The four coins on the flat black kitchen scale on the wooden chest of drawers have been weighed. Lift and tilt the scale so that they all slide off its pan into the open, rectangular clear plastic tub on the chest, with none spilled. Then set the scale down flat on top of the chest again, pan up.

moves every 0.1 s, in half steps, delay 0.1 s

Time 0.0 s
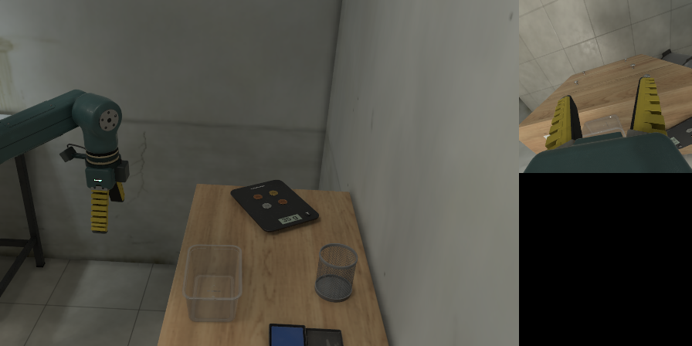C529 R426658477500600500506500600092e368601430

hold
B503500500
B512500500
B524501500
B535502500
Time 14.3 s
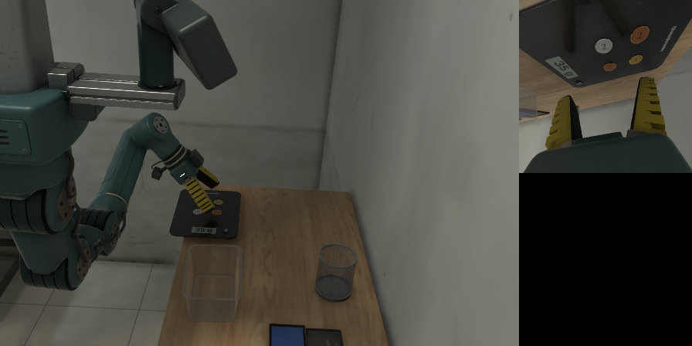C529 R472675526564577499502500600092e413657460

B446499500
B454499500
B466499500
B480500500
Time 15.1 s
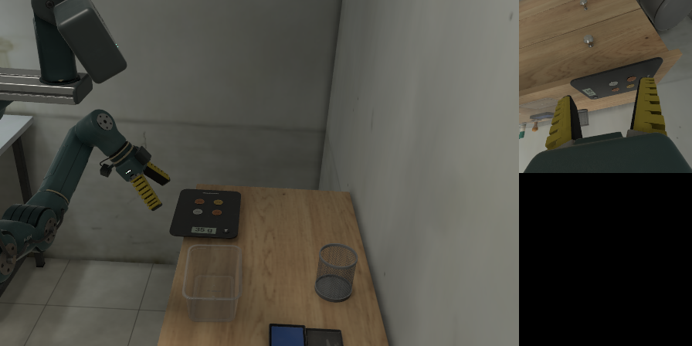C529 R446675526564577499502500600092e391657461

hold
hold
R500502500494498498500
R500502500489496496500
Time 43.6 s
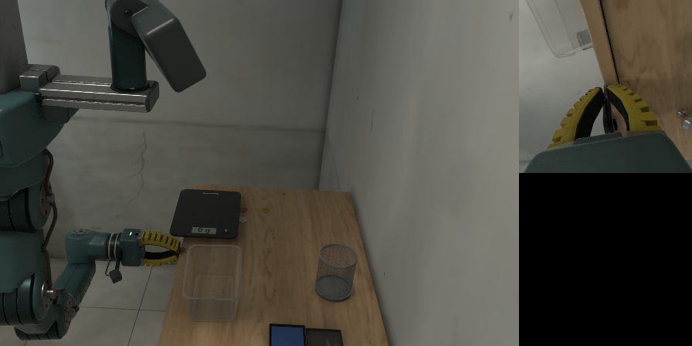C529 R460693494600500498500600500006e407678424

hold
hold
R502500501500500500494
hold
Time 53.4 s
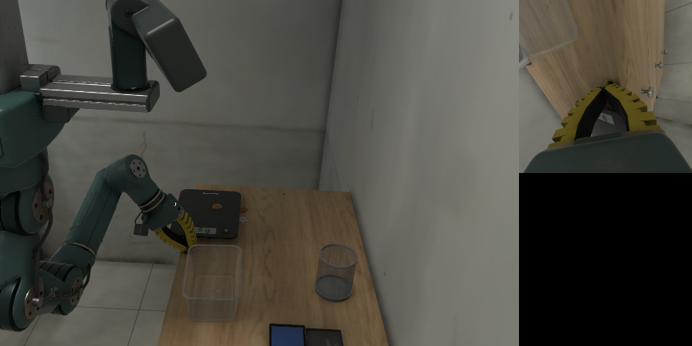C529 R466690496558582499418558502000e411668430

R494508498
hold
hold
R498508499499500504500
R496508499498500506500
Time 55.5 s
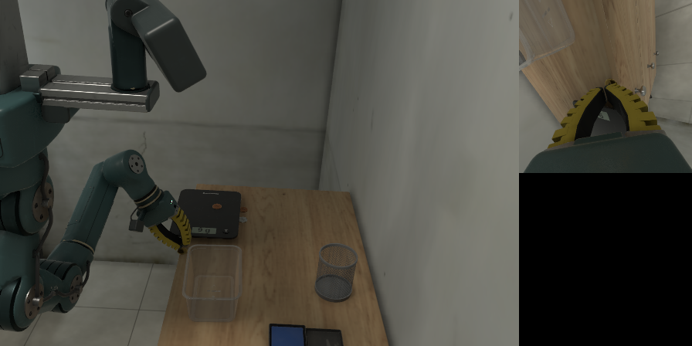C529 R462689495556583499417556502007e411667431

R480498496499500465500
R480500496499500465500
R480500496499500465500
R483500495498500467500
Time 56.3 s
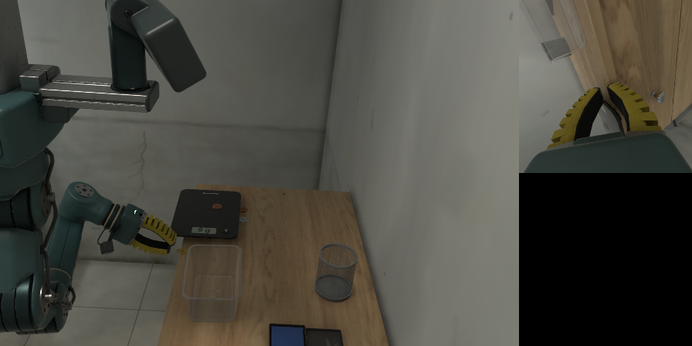C529 R455689494591541498459591501013e407674422

R497512501499500465496
R499510502499500465500
R498512499499500465500
R498512499500500468500
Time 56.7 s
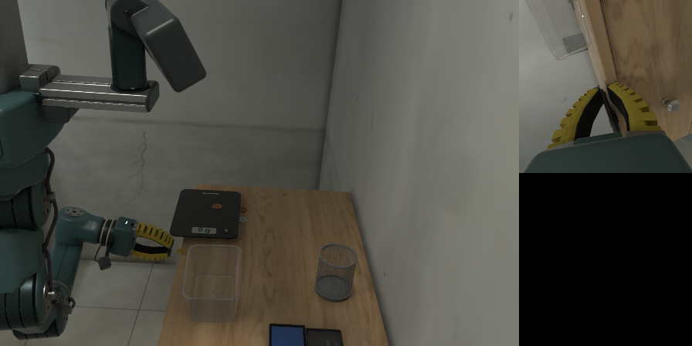C529 R455692494599516497484599500010e406676423

R497508501499498474500
R497506501500498478500
R500504500
hold
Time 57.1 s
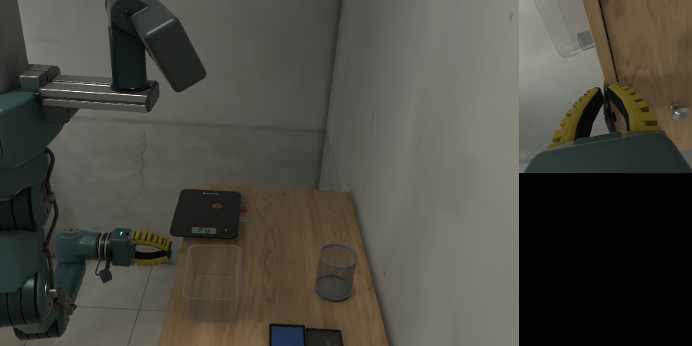C529 R454693494600500498500600500010e406678424

R500500500500500500500
hold
R502500501
R511500500
R518500498
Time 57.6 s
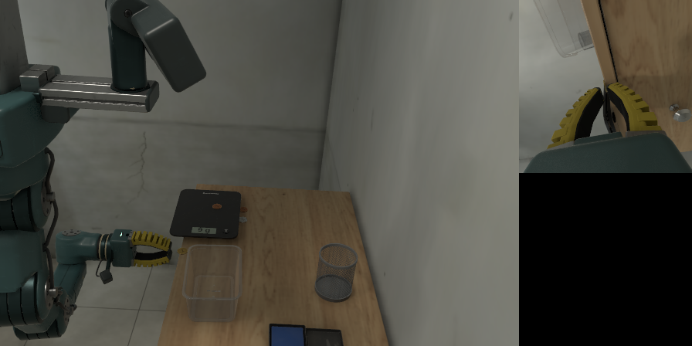C529 R455693494600500498500600500010e406678424

R522500498
R520500499
R515500500
R509500499
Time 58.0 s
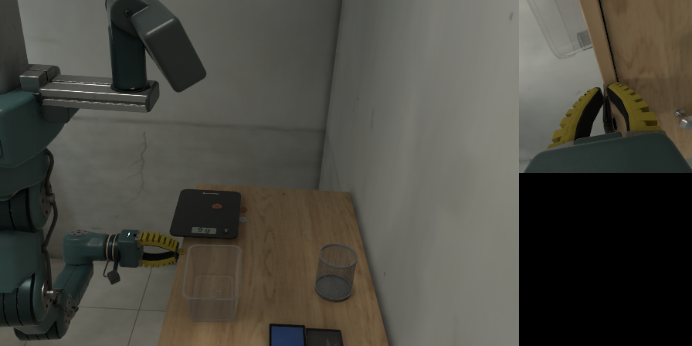C529 R459693494600500498500600500010e407678424

hold
hold
R503500499500500500497
hold
hold
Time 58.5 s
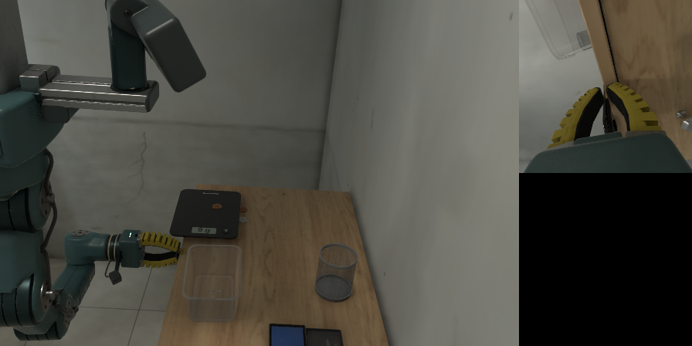C529 R460694494600500498500600500007e407678423

hold
hold
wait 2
R500500500500500500503
R500500500500500500503
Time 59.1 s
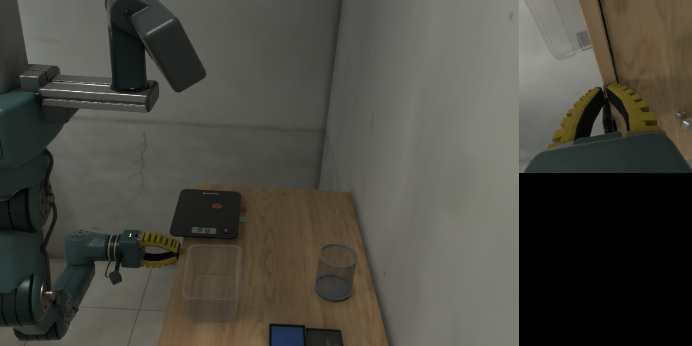C529 R460694493600500498500600500006e407678423

R502500501500500500497
hold
hold
R500500500500500500495
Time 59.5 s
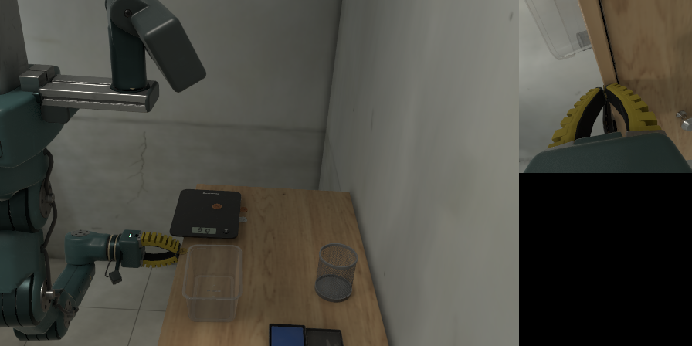C529 R460694494600500498500600500003e407678423

hold
hold
hold
hold
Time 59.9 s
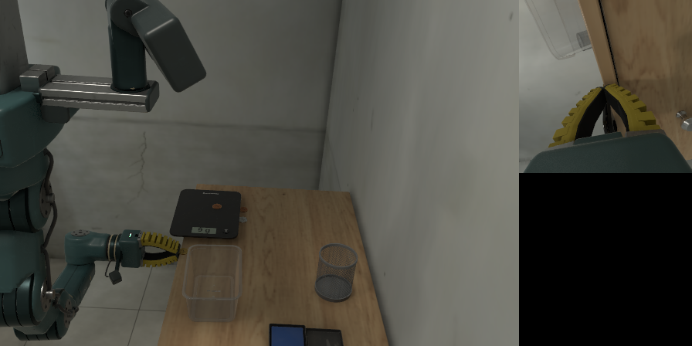C529 R460694494600500498500600500000e407678423

hold
R500498500
hold
hold
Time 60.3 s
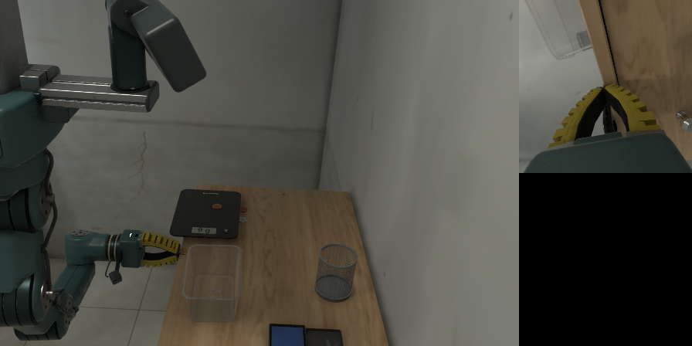C529 R460693494600500498500600500000e407678423

R494496500499500502500
R489494500500500506500
R491488501502500518500
R497482501501500530500
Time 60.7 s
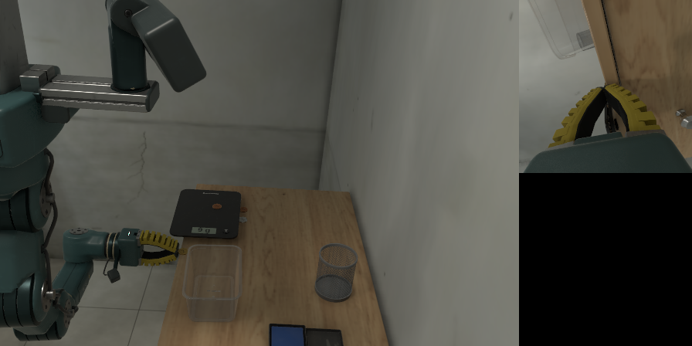C529 R459693493600503498497600500000e407678423

R500478500501500537500
R500480500501500537500
R503484499501500537500
R506488500501502537500
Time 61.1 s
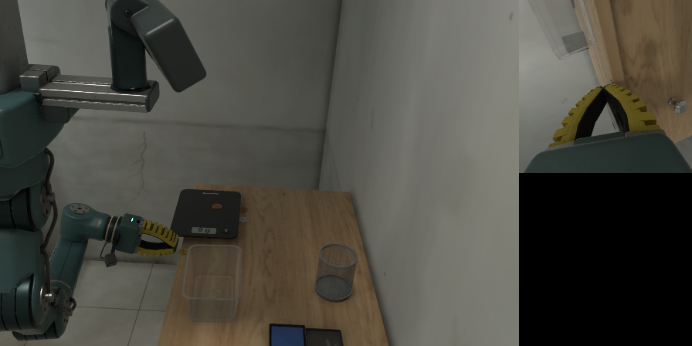C529 R458688494596527499473596501000e407675421

R513494501501502537500
R517498500501500537500
R518502498501500537500
R517502500501500537500
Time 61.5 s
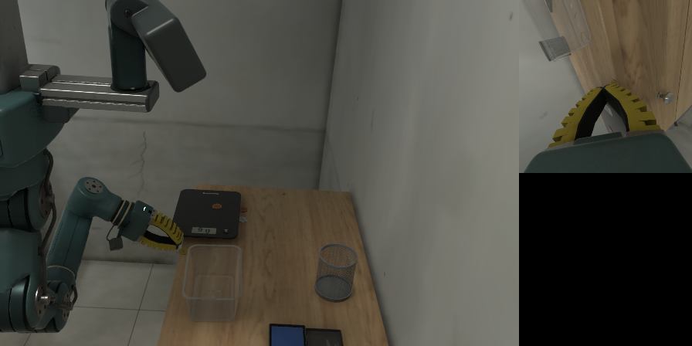C529 R461687493583556498444583501000e408672424

R516502502501500537500
R517502500501500537500
R514506497500500532500
R511508500501502526500
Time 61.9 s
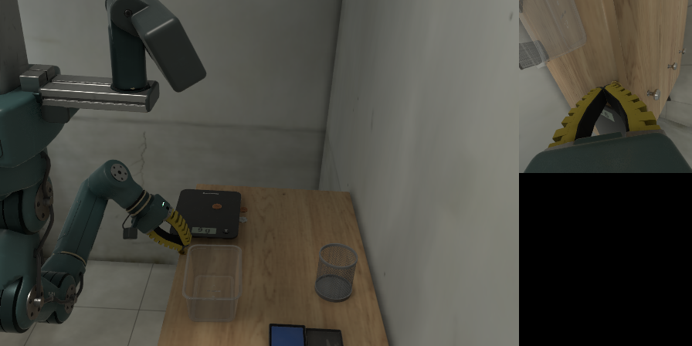C529 R465688494567574499426567501000e409669427

R506510500500502515500
R502512501
R499510497
hold
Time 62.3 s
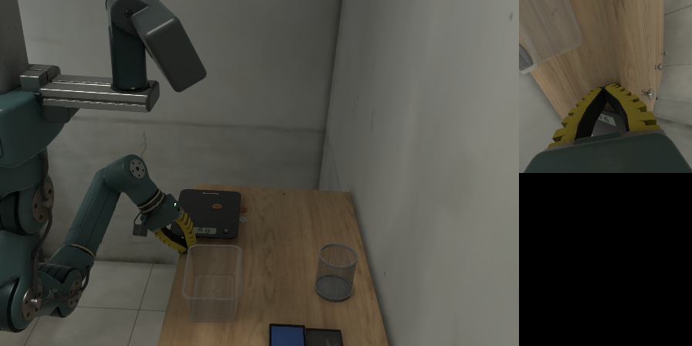C529 R466690494557582498418557502000e411668429

hold
hold
R500502500
R500504500
R500506500
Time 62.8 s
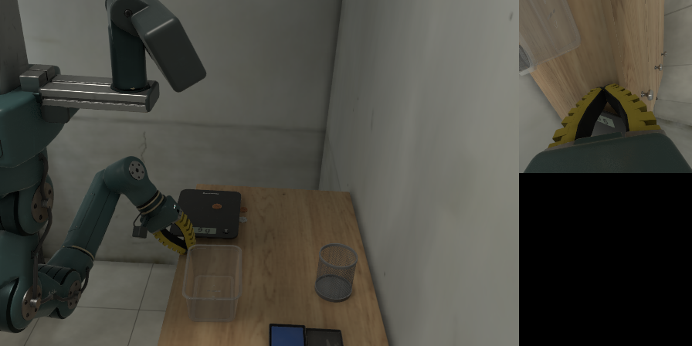C529 R466690493557582498418557502000e411668429

hold
R496506500
R494506500
R494506500
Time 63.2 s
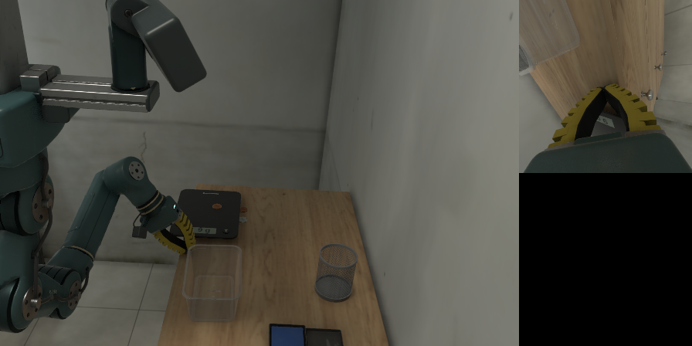C529 R466690494558582499418558502000e410669429

R494506500
hold
hold
hold
R498498499500500496500
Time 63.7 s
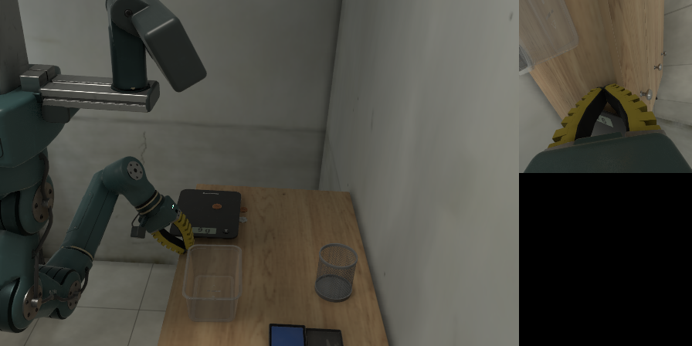C529 R465690494558582499418558502000e410669429

R496490499500500489510
R488486497500500478506
R480486501499500470508
R470492501499500465500
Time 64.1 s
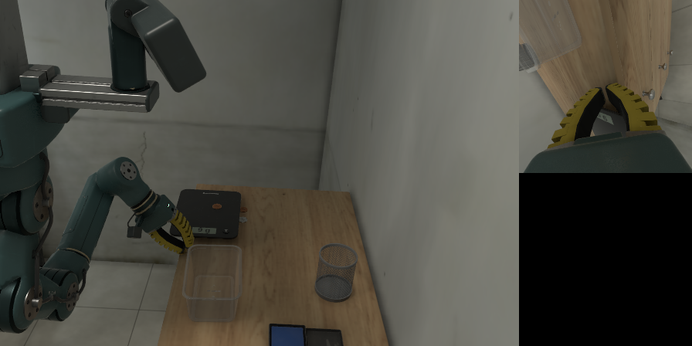C529 R463688493567575498425567502007e409670426

R465498501499500465500
R470502501499500463500
R476504501499500463500
R487508501499500463500
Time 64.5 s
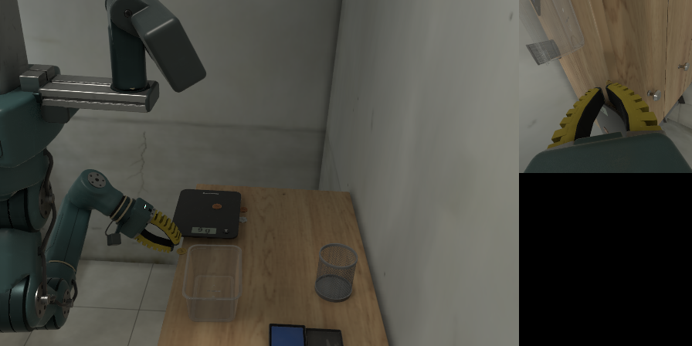C529 R457688494584554498446584501007e407673423

R498512499499500463505
R503514499499500463500
R502512501499498463500
R502512501499498463496
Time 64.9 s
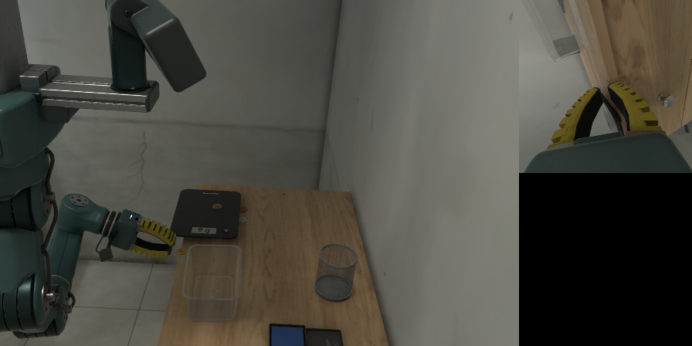C529 R456690494595532498468595501014e407675422

R501514498499500463500
R500512500499500470500
R500508500499500476500
R502504501499500487500
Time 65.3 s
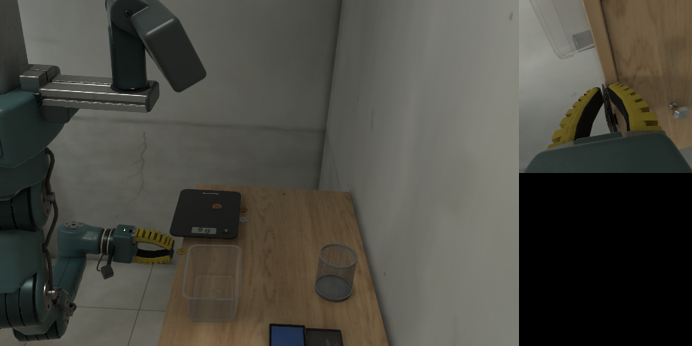C529 R456693494600506498494600500011e407677423

hold
hold
R500500500500500500500
R501500498
R507500498
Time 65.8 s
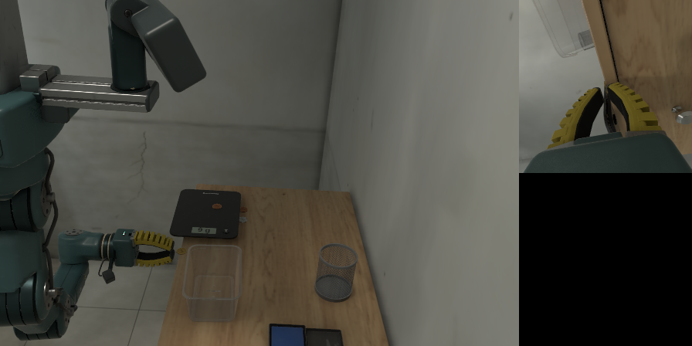C529 R456693494600500498500600500011e407678424

R515500500
R520500499
R518500498
R509500499
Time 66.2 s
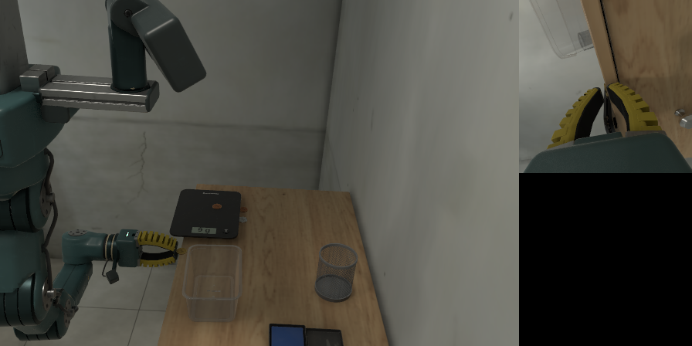C529 R459693494600500498500600500011e407678423

hold
R502500501500500500497
hold
R504500500
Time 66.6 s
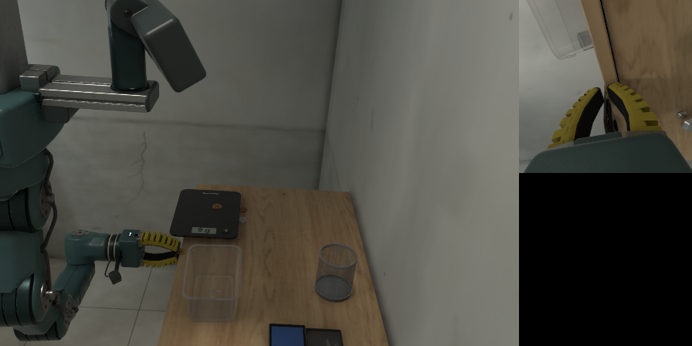C529 R460693493600500498500600500009e407678423

hold
hold
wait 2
R502500501500500500503
R502500501500500500503
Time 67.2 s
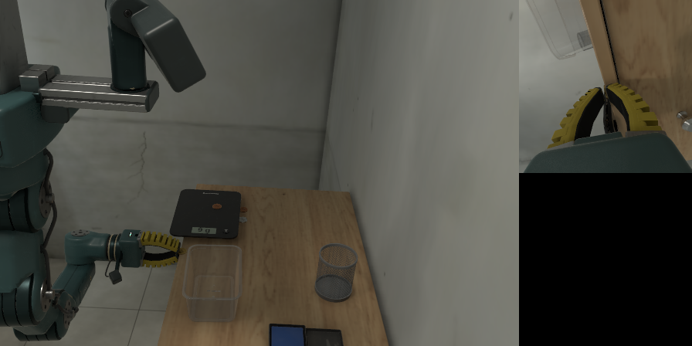C529 R460693494600500498500600500007e407678423

R503500499500500500496
hold
hold
hold
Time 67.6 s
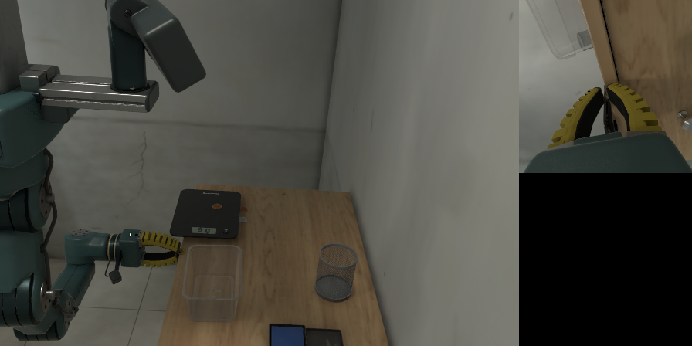C529 R460693493600500498500600500005e407678423

R502500501500500500495
hold
hold
hold
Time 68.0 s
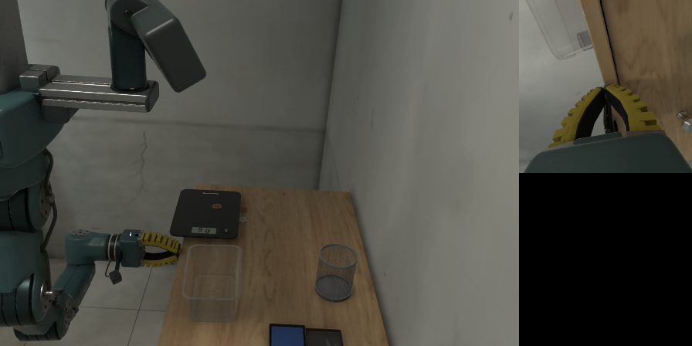C529 R460693493600500498500600500000e407678423

hold
hold
hold
R502496501
R500488500
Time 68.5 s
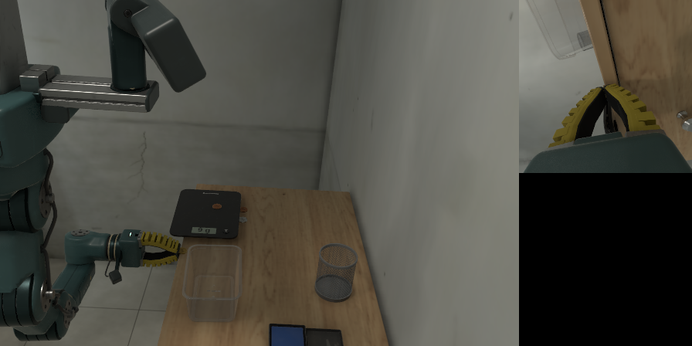C529 R460693494600500498500600500000e407678423

R498474499
R498464499
R497460501
R499462502
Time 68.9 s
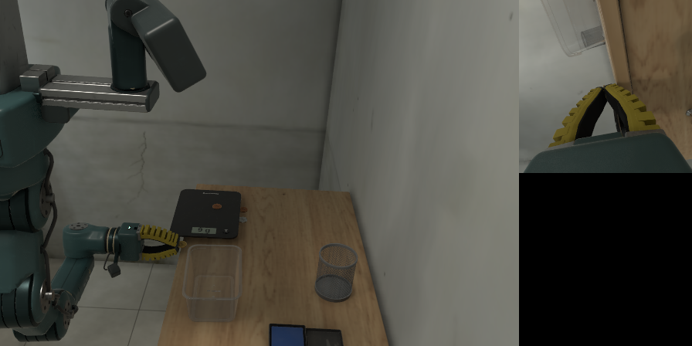C529 R459687493600501498499600500000e407677422

R500478500
hold
hold
R500500500
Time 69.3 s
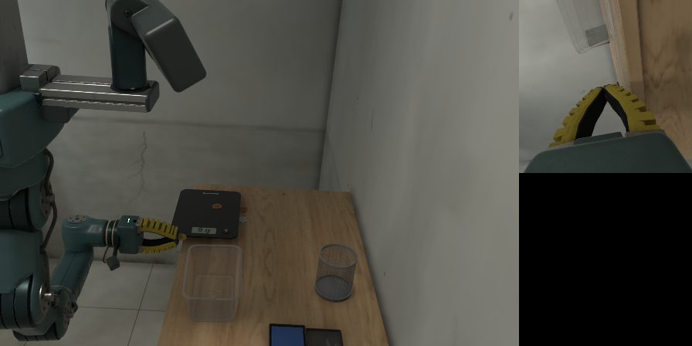C529 R459683493600500498500600500000e407677422

R500498500
R503494503498496506500
R505490509495492513500
R509486514494488521500
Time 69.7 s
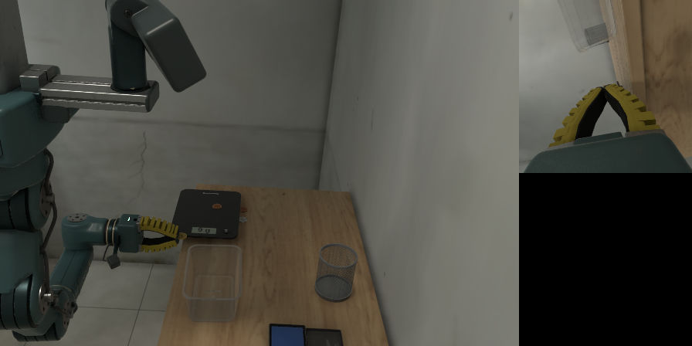C529 R460682494600503500497600499000e407676422

R512482520493484528500
R516486526492482531500
R520492531490482531500
R524498537490480531500
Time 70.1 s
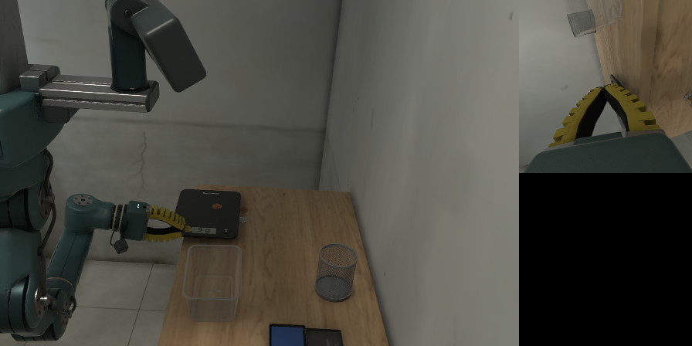C529 R463679499596524511477597492000e408674420

R526502538492480531500
R526502538492482531500
R525502540492482531500
R525502540492482531500
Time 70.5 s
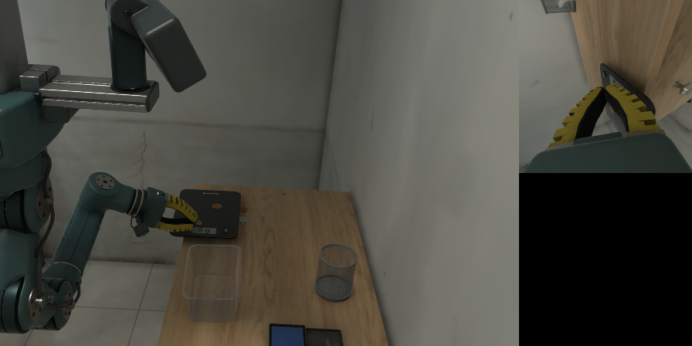C529 R468680507586546521457588481000e408671424

R524502537492480531500
R524500537492480531500
R524500537490482531500
R524502537490482531500
